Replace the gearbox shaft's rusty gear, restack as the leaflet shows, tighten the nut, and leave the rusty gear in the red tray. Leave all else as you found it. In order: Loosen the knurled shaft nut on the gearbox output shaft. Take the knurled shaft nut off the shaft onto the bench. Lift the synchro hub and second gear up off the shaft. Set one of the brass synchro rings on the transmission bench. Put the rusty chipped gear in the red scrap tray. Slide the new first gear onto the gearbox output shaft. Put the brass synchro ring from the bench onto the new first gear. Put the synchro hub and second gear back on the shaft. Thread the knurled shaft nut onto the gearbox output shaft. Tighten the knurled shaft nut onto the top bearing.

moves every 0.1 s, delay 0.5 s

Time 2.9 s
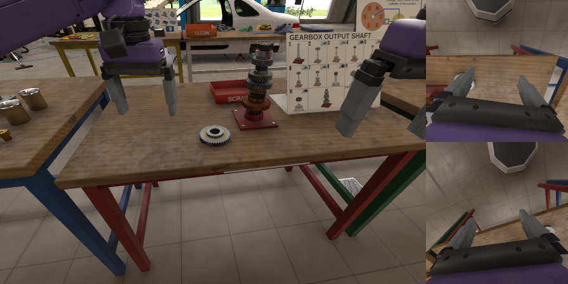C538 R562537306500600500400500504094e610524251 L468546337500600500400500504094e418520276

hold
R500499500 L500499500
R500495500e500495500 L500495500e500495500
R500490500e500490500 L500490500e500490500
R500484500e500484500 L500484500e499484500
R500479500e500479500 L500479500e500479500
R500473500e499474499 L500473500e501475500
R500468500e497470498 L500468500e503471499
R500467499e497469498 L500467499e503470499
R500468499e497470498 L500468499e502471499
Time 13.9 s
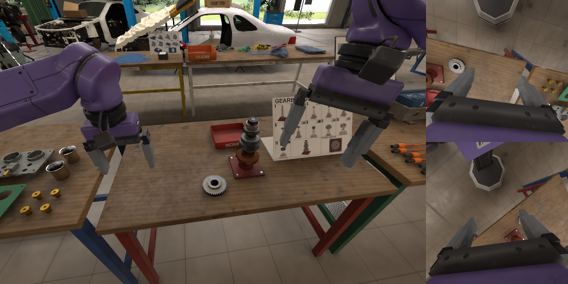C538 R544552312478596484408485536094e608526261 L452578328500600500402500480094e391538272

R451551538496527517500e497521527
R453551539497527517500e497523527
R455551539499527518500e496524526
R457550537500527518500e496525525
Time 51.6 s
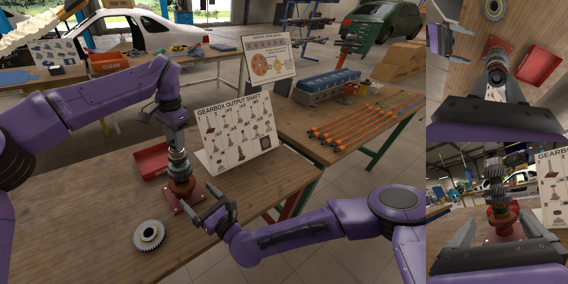C538 R487624344433497575575500567094e594581300 L472590364500600500420500560038e419544299

R500500501 L500496500
R500501503 L500490500
R500501505 L499481499500502500500
R499502508 L497476498500504500500
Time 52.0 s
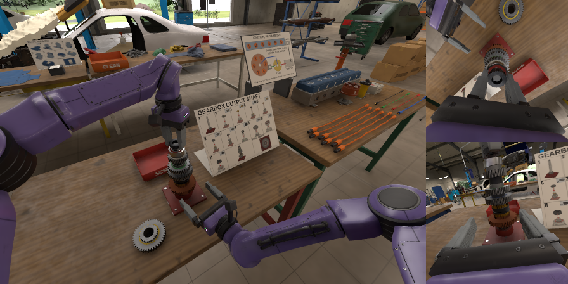C538 R487624344433497575575500567094e594581300 L472590364500600500407500536038e419544299

R497502512 L490480495500512500500
R493502516500500500493 L481490492500522500500
R488502520 L471503488500534500500
R483501523500500500487 L464513485500543500500
R478500527 L461521484500548500500
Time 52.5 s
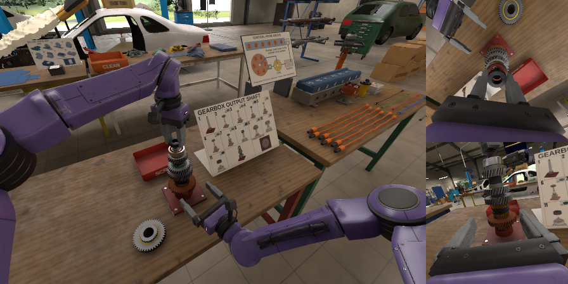C538 R487625344433497575575500567094e594581300 L472587363500600500407500536038e420543298

R475499529500500500495 L461525486500550500500
R475499529 L464529489499550501500
R477499527 L466532492499550501500
R480499523 L469536496500550501500
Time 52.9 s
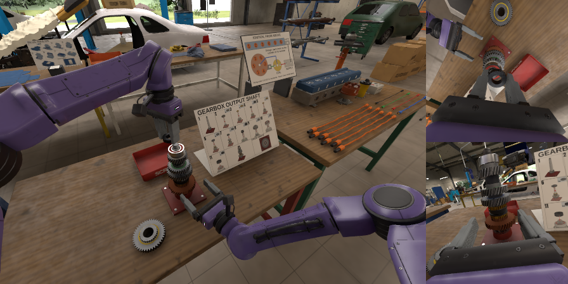C538 R484625349433497574574500567087e591581301 L467583361500600501416500555038e416541296

R484499519 L472538498500551500500
R488499513 L473540501500551500500
R492499508500500500492 L474541502500551500500
R497498504 L475542503500550500500
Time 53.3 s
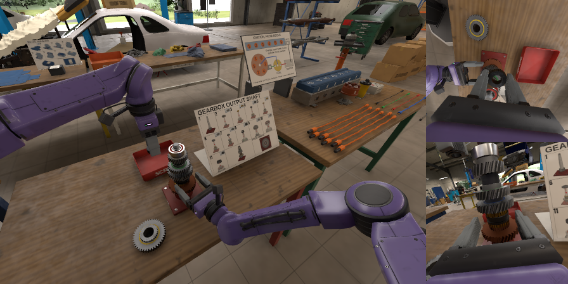C538 R477625358433497574574500567076e584582304 L455590357501600501457500590038e404544290

R499497502 L475542503500550500500
L475542503500550500500
R500498500 L475542503501551500500
L475542503501551500500
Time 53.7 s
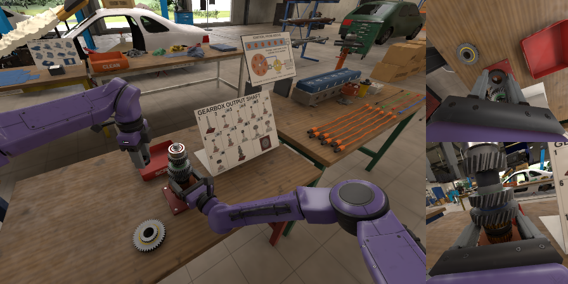C538 R471625365433497574574500567076e577583305 L445603356500600500513500599038e396549287

R500499500500500500475 L475542503501551500500
L475542503500549500500
L476541503500547500500
L480539503501540500500
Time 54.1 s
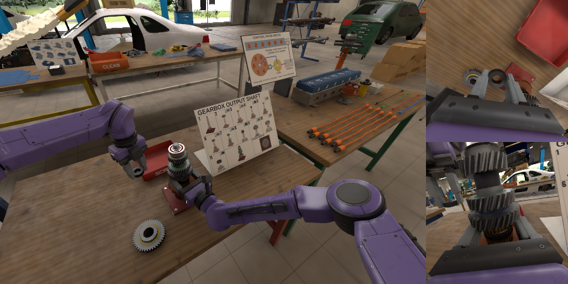C538 R470624366433497574574500567068e576583305 L437617357500600500565500576038e392554286

L484537502501531500500
L490534501501520500500
L495532500500511500500
L498528500500505500500
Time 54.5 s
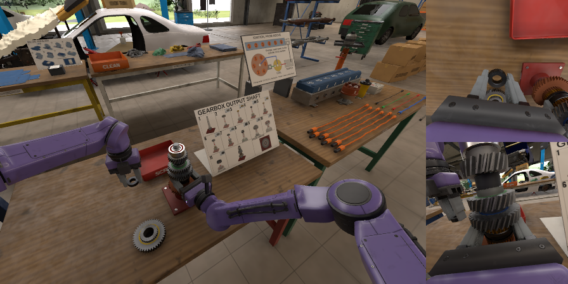C538 R470624366433497574574500567058e576583305 L429631358500600500596500529038e389560285

L500524500
L501517500
L501512499
hold
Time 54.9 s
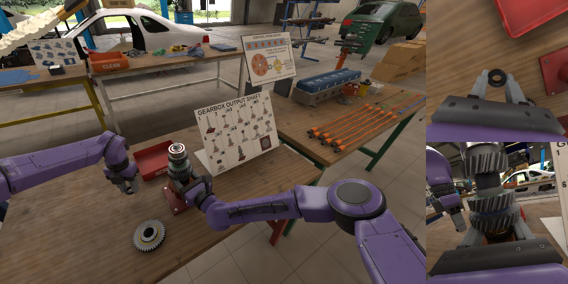C538 R470624366433497574574500567058e576583305 L423643359500600500600500490038e388564286

hold
L500501500
hold
hold
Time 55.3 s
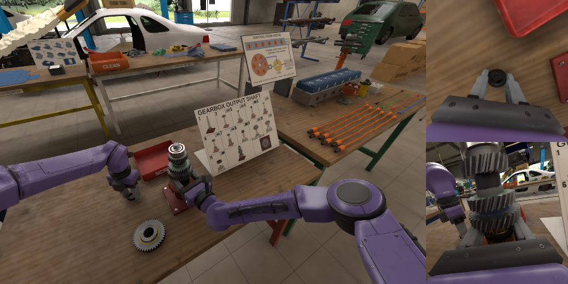C538 R470624366433497574574500567058e576583305 L422652359500600500599500486038e389568287

R501496500 L500501500500500500528
R501493500
R501485500
R501476500
R500462500 L501494499
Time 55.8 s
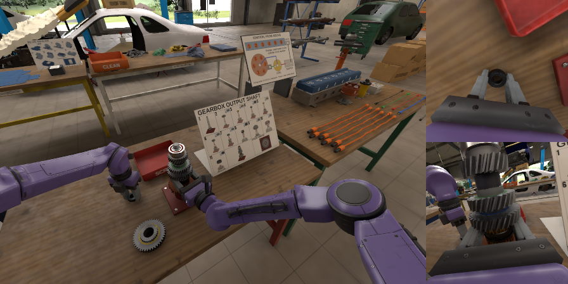C538 R470624366433497574574500567058e576583305 L422653359500600500599500486038e389568288

R500450500 L501487498
R500441500 L502474497501500500500
R500433499 L504464496502499500503e493490490
R500430499 L510458493506497501503
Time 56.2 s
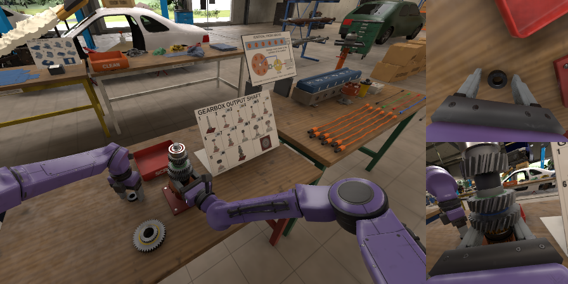C538 R470624365433499574574500567058e577582304 L422654358500600500599500486066e390568287

R500429499 L517458488510494502500
R500433497 L528460481516491503500
R501435497 L537464476522488503505
R501436497 L545468474526486504500
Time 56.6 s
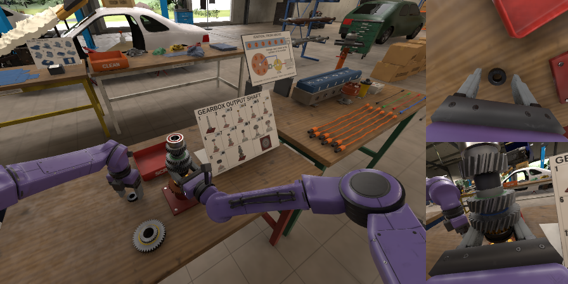C538 R470612365433499574574500567058e579575304 L423649358500600500599500486066e389567286

R503438497 L549471475527485504500
R508442498502501501500 L550474479527485504500
R515448499502503501500 L550477484526486503500
R524457499502505501500 L550481490526488503500
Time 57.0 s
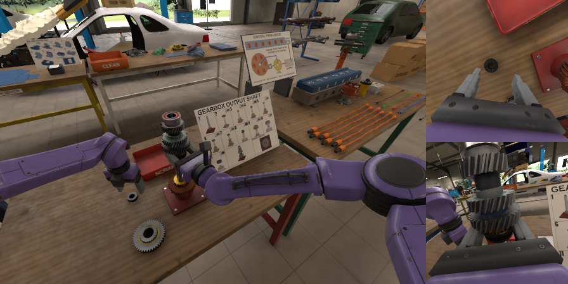C538 R470592366433499575575500567058e581562302 L428637355498599512600503493074e385563281

R534465500502506501500e520481483 L550483495525489502500
R545476500501508501500e527485481 L550485499524490503500
R555484501501510501500e532490479 L550486502523490503500
R562490502501512501500e535494478 L548487503523490503500
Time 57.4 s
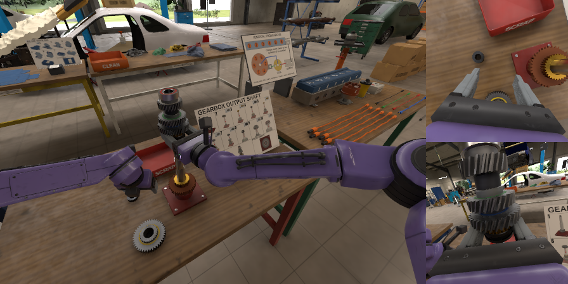C538 R471575366434499575575500566058e583551298 L444628348488591540599508511074e383559277

R565493502501512501500e537498477 L545489505522491502500
R566495503501512501500e536500476 L537493507519492502500
R564496502501512501500e535502475 L528498511515494502500
R558496501501511500500e531504476 L515505517511496502500
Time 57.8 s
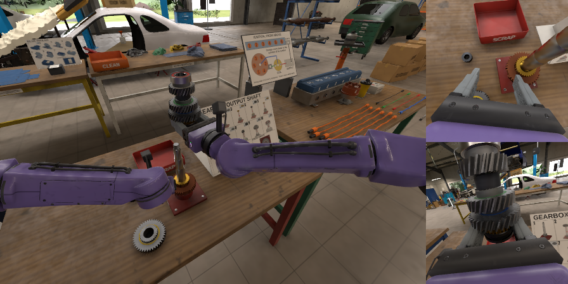C538 R482565367439498579579500561058e590544292 L459622347479576561596506526074e394553286

R551495501501510500500e526505479 L504510522507497501500
R541495500502508500500e521504482 L495515525
R532495500502506500500e516504486 L490517526
R523495499502505500500e511503490 L489516524
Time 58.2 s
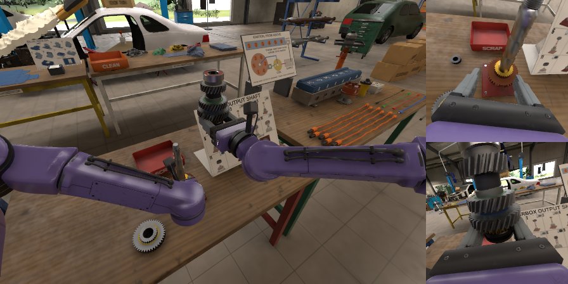C538 R503565368450498587587500550058e601543285 L473620350470560574593502537074e414547297

R515494499501503500500e507502493 L489514520
R508494498e503501496 L492510514
Re501500498 L494506509
hold
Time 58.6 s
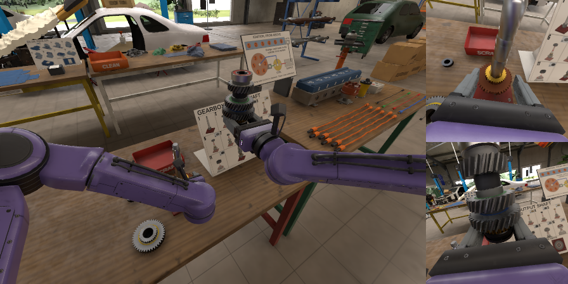C538 R519565369460498592592500540058e611544278 L475623357466554577592500540074e422550302

hold
L499498498501500500500
hold
R499494497502500501500
